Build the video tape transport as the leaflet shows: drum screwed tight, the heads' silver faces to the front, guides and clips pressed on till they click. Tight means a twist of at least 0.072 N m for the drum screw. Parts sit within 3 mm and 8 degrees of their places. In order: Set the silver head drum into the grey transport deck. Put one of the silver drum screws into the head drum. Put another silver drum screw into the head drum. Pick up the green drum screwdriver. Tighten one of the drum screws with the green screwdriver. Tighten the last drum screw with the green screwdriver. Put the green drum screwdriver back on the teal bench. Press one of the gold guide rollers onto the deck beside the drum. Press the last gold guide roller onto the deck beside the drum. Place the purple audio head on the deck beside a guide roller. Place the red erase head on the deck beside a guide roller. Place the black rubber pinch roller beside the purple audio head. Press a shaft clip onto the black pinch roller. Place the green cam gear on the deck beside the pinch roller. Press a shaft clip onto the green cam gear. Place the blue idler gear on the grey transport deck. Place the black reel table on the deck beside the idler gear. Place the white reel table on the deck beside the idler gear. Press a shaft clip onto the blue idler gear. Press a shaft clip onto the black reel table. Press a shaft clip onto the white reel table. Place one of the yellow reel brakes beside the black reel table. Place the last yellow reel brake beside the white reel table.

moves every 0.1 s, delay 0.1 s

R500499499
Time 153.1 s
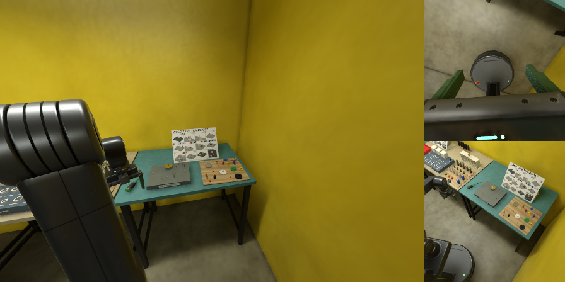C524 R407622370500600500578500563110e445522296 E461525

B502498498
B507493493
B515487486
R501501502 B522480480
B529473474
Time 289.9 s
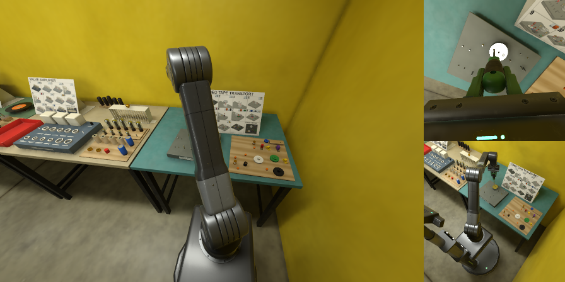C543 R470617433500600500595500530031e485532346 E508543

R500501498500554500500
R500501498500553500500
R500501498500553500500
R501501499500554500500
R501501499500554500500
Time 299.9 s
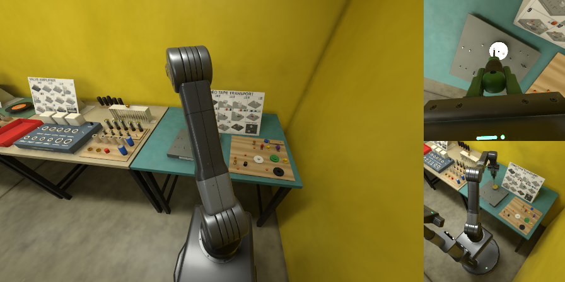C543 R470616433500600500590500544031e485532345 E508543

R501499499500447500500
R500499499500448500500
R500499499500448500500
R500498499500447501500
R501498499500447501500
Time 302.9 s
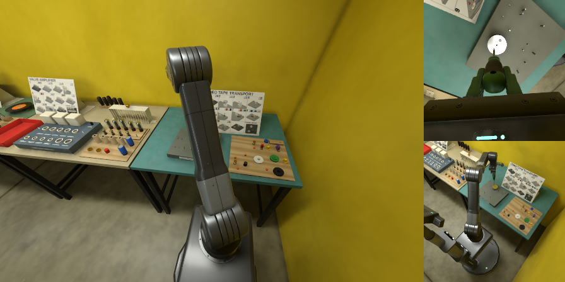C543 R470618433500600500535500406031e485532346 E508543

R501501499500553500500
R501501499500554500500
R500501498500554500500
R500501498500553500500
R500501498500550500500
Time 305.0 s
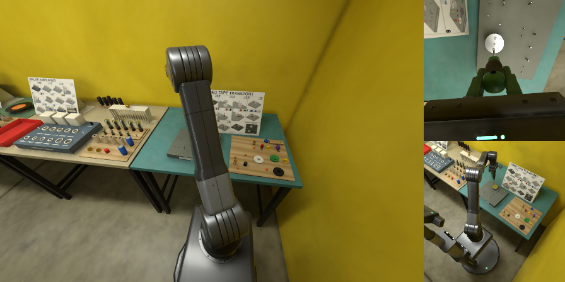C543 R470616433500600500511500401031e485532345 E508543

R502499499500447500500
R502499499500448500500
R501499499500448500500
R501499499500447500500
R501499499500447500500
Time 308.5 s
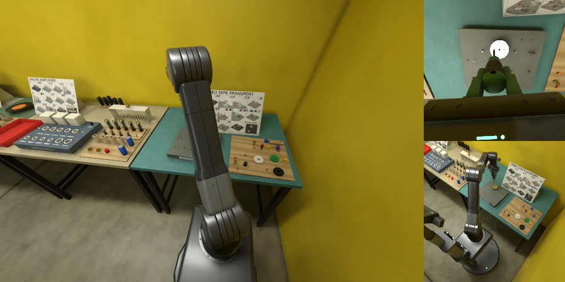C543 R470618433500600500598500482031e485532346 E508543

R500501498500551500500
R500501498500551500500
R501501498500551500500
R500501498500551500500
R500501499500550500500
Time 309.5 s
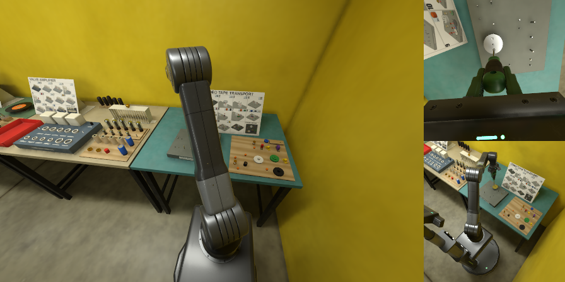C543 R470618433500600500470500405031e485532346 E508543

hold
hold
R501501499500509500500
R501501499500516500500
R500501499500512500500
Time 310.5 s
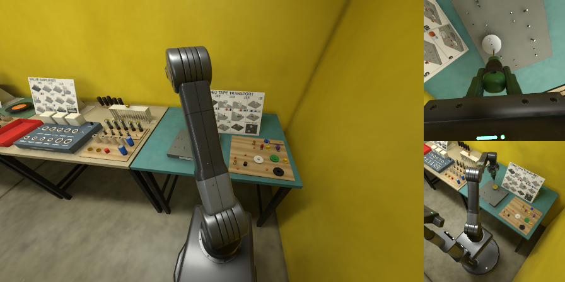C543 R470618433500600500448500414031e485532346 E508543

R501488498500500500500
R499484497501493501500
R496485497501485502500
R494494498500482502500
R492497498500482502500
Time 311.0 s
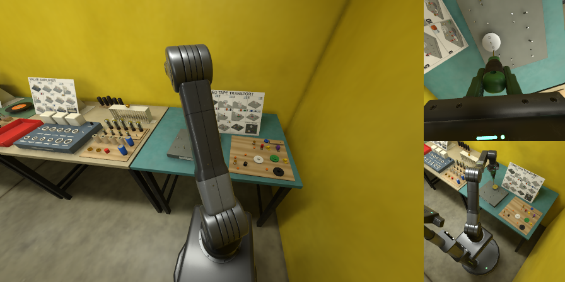C543 R469613433499600500458500409031e485531344 E508543

R491498497501481502500
R491499497501481502500
R492500497500481502500
R492500497500481502500
R491500496500482501500
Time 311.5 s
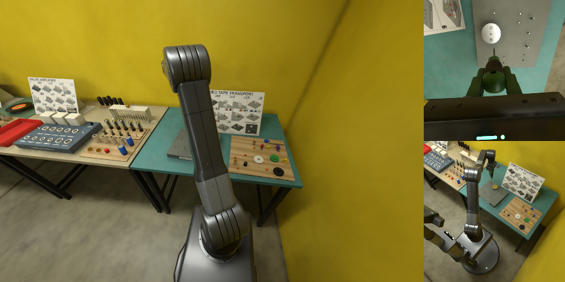C543 R464613432495600500493499400031e484531344 E508543

R491500496500482501500
R491501497500481502500
R492501497500481502500
R492501496500482502500
R492500496499482502500
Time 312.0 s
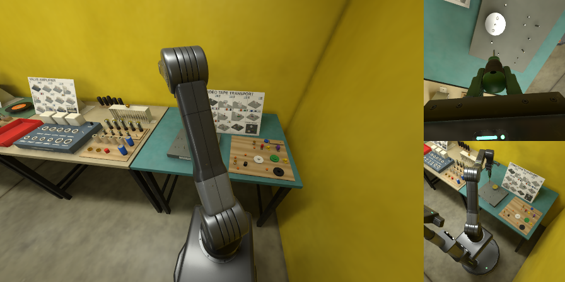C543 R458614430493600498529500404031e483532344 E508543

R492500497499481502500
R492501497499481502500
R492501496499481501500
R492501496499482501500
R492501496499482501500
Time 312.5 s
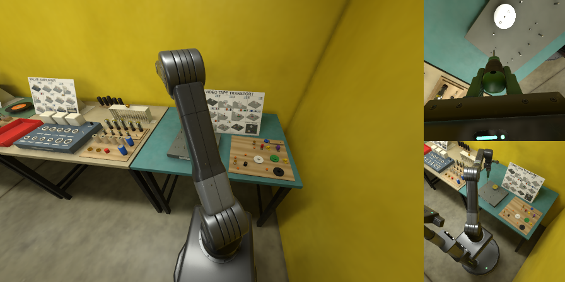C543 R453615429492599493561499421031e480534346 E508543

R492501496499481502500
R492501496499481502500
R493501496499482501500
R492501496498482501500
R492501496498481501500
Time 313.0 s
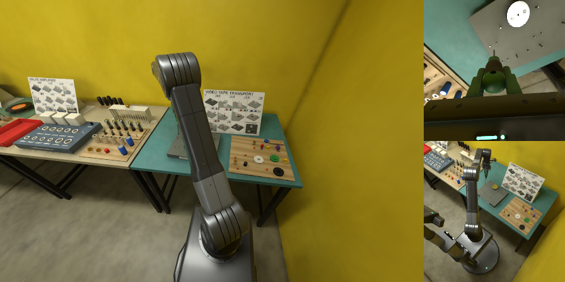C543 R449616428493599488585500447031e477536347 E508543

R493501497499481501500
R493501496499482500500
R493501497498482500500
R493501497498481500500
R493501497499481501500
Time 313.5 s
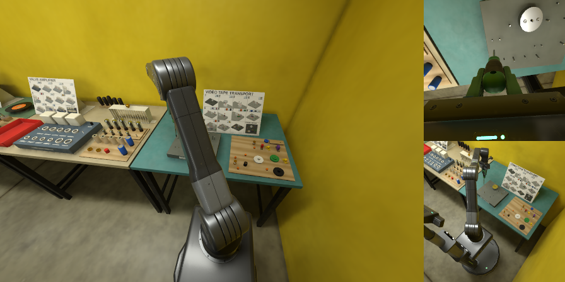C543 R444617426497598482598499480031e473539350 E508543

R493501496499481500500
R493501496498482500500
R492501496498482500500
R493501497498481500500
R494501497499481500500
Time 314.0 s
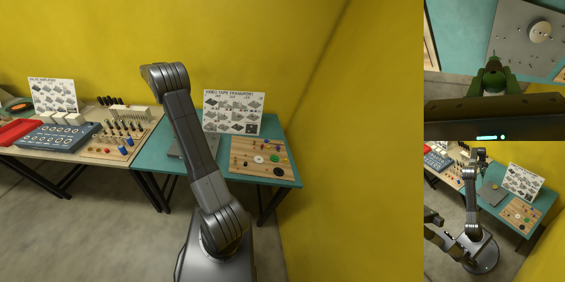C543 R439618425504598480599500516031e469543351 E508543

R493501497499482500500
R493501497499482499500
R493502497498481499500
R493501497498481499500
R494501497499481499500
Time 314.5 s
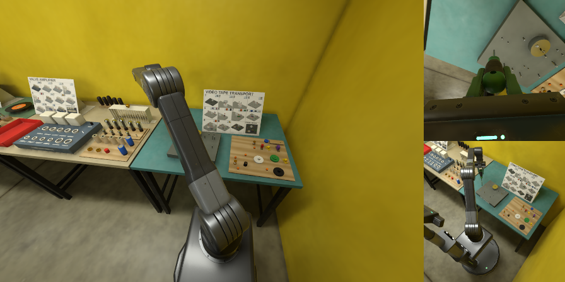C543 R435620424512597479586500550031e464546352 E508543

R494501497499482499500
R493501498499482499500
R493501498499481499500
R493501498499481499500
R493501497499481499500
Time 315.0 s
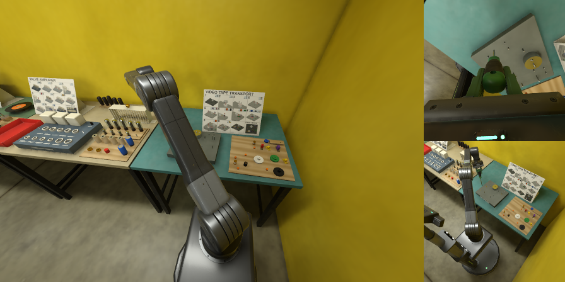C543 R431621423521596483563500578031e459549351 E508543

R493501498500482498500
R493501498500482498500
R493501498499481499500
R493501498499481499500
R493501498500482498500
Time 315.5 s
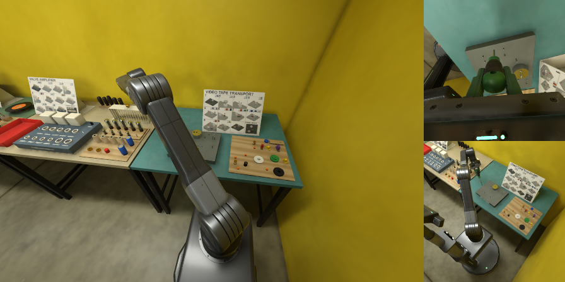C543 R427622423529595491531500595031e455550349 E508543

R493501498501482498500
R493502499500481498500
R493502499500481499500
R493503499500481499500
R493502498501482498500
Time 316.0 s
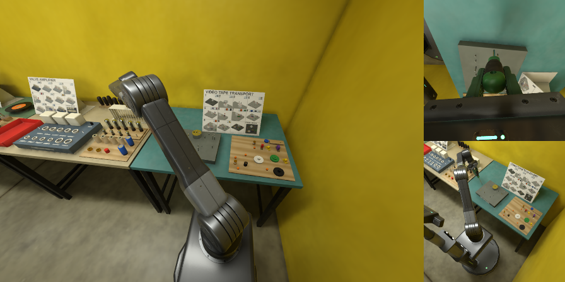C543 R422624423533594502496500600031e452549346 E508543

R493502499501482498500
R493503499501481499500
R493504499501481499500
R493504499501481498500
R493505499501481498500
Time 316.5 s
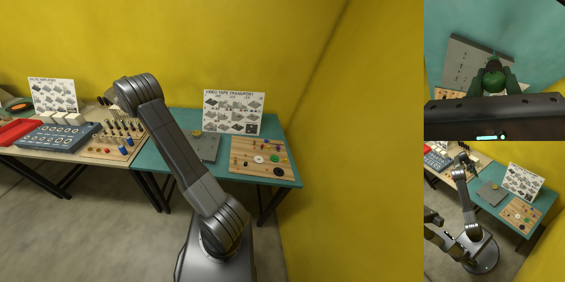C543 R418626423533593515461499592031e450547342 E508543

R494505499501482499500
R495505499501482499500
R495506499501481499500
R496507499501481499500
R496507500502482499500
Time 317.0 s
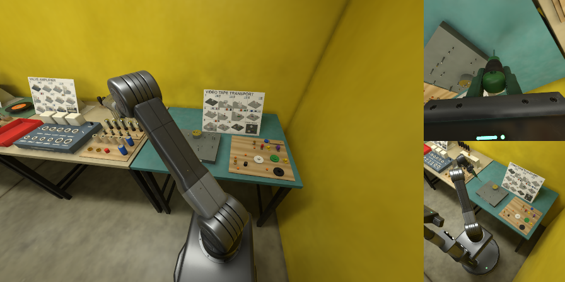C543 R414630423528592527431500572031e450544339 E508543

R497507500502482499500
R498508500501482499500
R500511500501487500500
R500513499501493500500
R500508499500497500500
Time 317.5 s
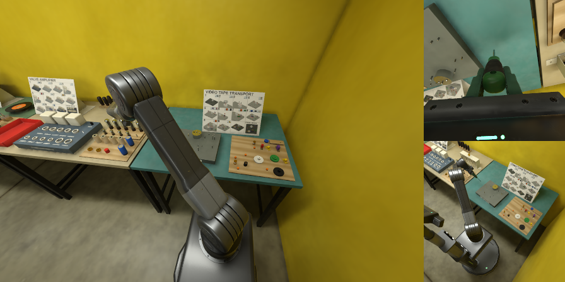C543 R412635424519591537411500546031e452542337 E508543

R500502499500499500500
R502499499
hold
hold
hold
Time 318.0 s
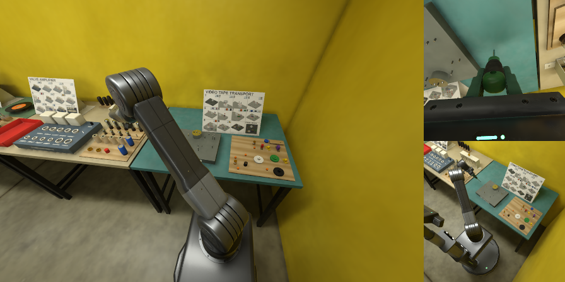C543 R412638424518591538410500544031e452542337 E508543

R496508489496500502505
R491518479491500504500
R489522475490500505500
R489526474488500506500
R491526477488500506500
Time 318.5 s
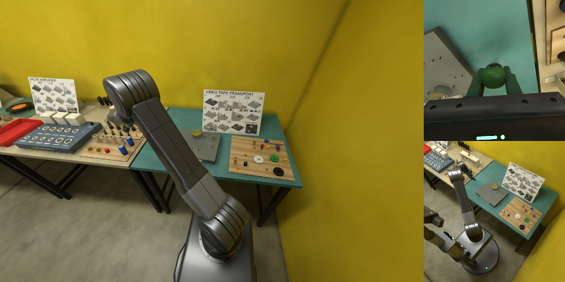C543 R408645416513595528410500544032e450543337 E508543

R492526479488500506500
R493528482488500506500
R494529484488500506500
R495530487488500506500
R496531489490500505500
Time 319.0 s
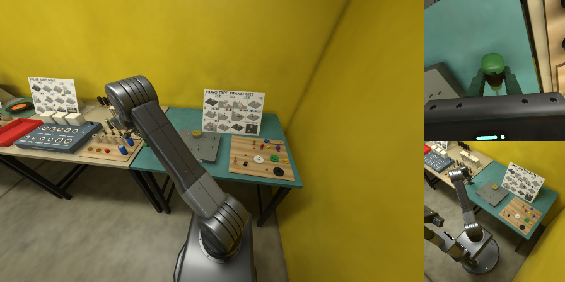C543 R404660406504600508410500544032e447548339 E508543

R497530492493500503500
R498527493
R499517495
R500507498
R501503499
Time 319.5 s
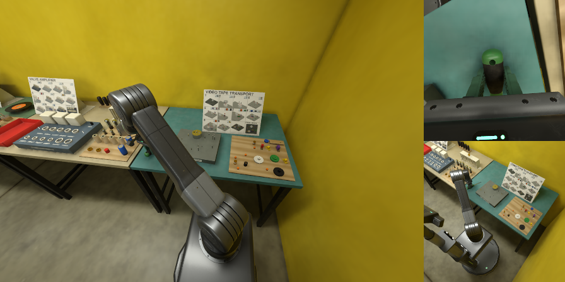C543 R402673403500600500410500544031e443555344 E508543

hold
hold
R501503499500500500521
hold
hold
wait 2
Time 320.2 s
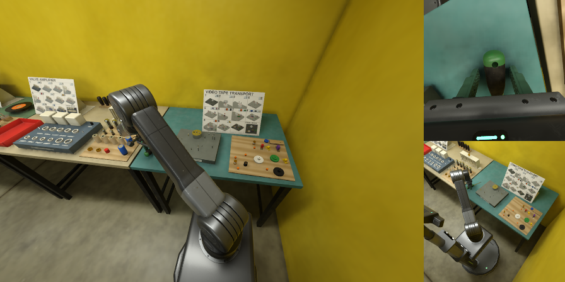C543 R402674403500600500410500544052e443556344 E508543

hold
hold
hold
R500492499
R502483499
R510471497500503500500
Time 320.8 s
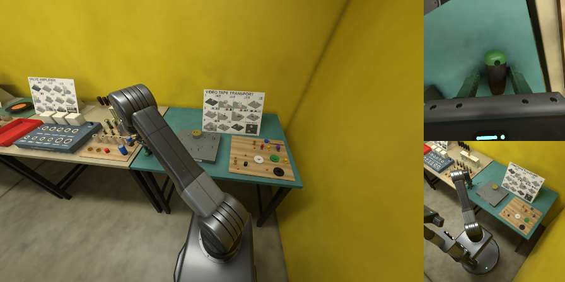C543 R402673403500600500410500544052e443555344 E508543

R520463496500505500478
R534469493500506500500
R546481491500507500500
R552490491500507500500
R553494490500507500500
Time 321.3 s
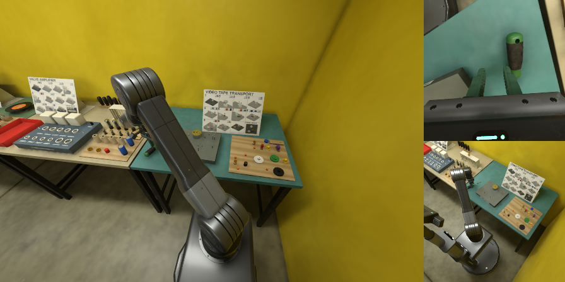C543 R416659400500600500414500552030e455542339 E508543

R554496490500507500500
R554496490500507500500
R554496490500507500500
R554496490500507499500
R554496490499507499500
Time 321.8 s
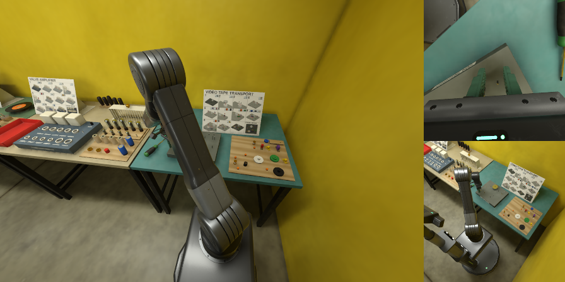C543 R445656395499600501422499563030e470531335 E508543

R554496490500507500500
R554496490500507500500
R554496490500507499500
R554496490500507499500
R554496490500507499500
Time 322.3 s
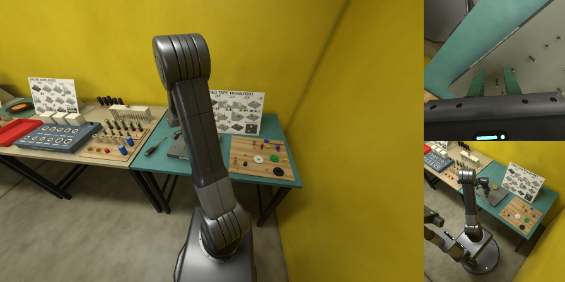C543 R475655390499600500432499573030e485524332 E508543

R554496490500507499500
R554496490500507500500
R553496491500507500500
R554496491500507499500
R554496491500507499500
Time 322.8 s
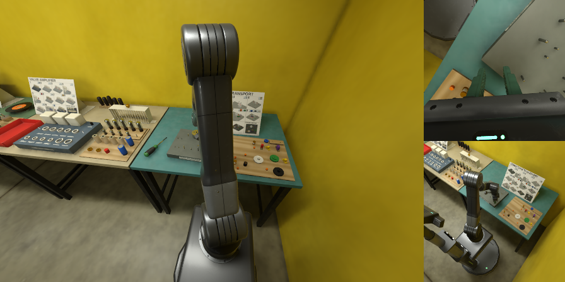C543 R504653385499600500442499582030e499520329 E508543

R553499491500507499500
R549508491500506499500
R543517492500506499500
R527522495500505499500
R511523499
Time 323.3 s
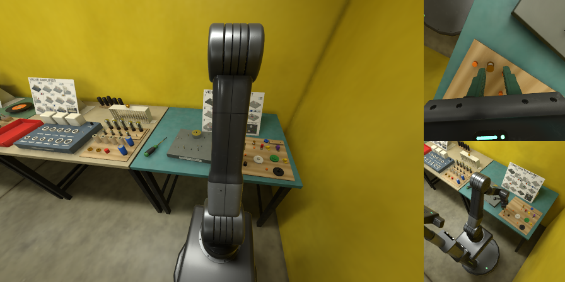C543 R531656380499600500453499588030e511521331 E508543

R502515500500501499500
hold
hold
hold
hold
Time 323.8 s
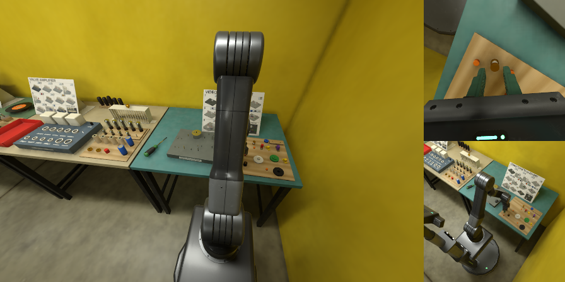C543 R534662379500600500455500589030e513524337 E508543

hold
R499500500
hold
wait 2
R500508499
R500516499
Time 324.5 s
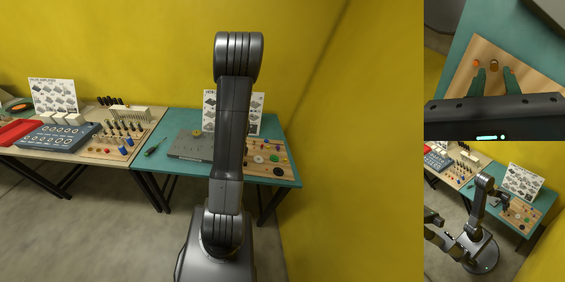C543 R534663380500600500455500589030e513524337 E508543

R500519499
R500518499
R500513499
R500507499
hold
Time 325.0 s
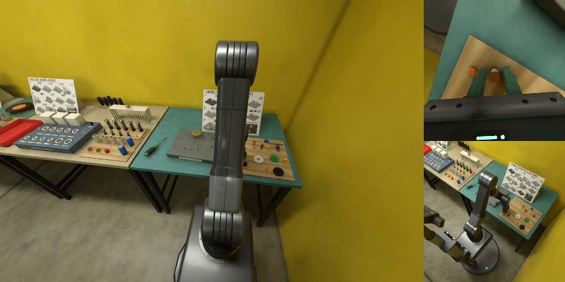C543 R534672379500600500455500589030e514529345 E508543

hold
R499500499500500500469
hold
hold
hold
hold
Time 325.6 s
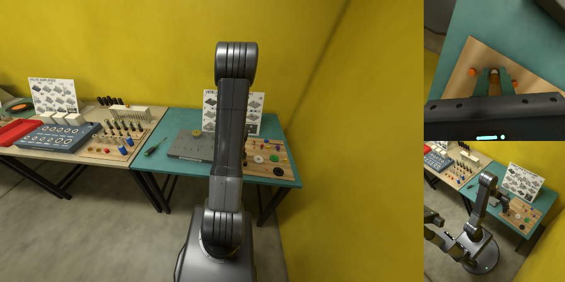C543 R534672379500600500455500589017e514530346 E508543

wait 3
R500492499
R499484500
R492475506
R482469512
R469475521
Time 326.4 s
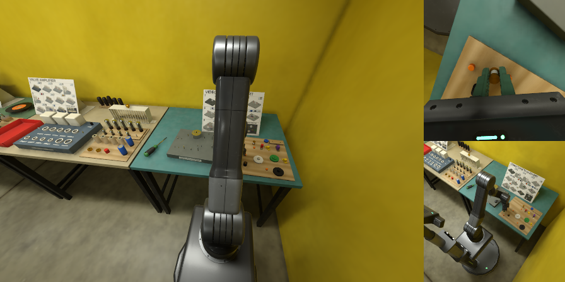C543 R531664381500600500455500590017e512526340 E508543

R459486528500501500500
R454493531
R454493531500501501500
R455493531
R455493531501501501500
